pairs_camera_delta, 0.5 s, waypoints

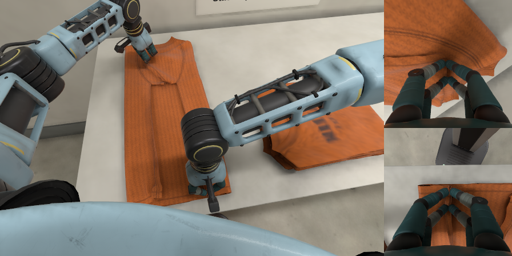R 37 145 455, 9 60 79, -98 18 -2, 0, tips 19 -5 132, 19 10 132, -19 8 132, -19 -6 132. L -175 -286 692, 5 22 97, -68 -71 20, 0, tips 18 3 132, 19 -12 133, -19 -5 131, -19 5 131. Base. Head 12 60. Camera 1296, 0 -49 -87

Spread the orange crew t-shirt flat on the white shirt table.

R: position x=-2 y=+1 z=+2 rotation rx=+0.1 ry=-0.3 rz=+0.2 thumb thumb_x=+0 thumb_y=+15 thumb_z=-8 index index_x=+0 index_y=-22 index_z=-11 middle middle_x=+0 middle_y=-22 middle_z=-12 ring ring_x=+0 ring_y=+22 ring_z=-13 | L: position x=-14 y=+4 z=+0 rotation rx=+0.4 ry=+0.3 rz=-0.5 thumb thumb_x=+0 thumb_y=-15 thumb_z=-8 index index_x=+0 index_y=+25 index_z=-13 middle middle_x=+0 middle_y=+20 middle_z=-11 ring ring_x=+0 ring_y=-20 ring_z=-11 | base forward=+0 left=+0 turn_left=+0.0 | head pan=-0.1 tilt=+0.0
